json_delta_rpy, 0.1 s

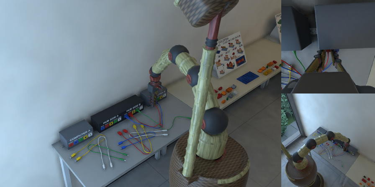R 725 -187 48, 1 0 -100, 11 -99 0, 19. Base. Camera -592 879 1423, 65 -46 -61, -57 -82 3

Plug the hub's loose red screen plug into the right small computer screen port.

{"arm": {"grip": 0.26}}
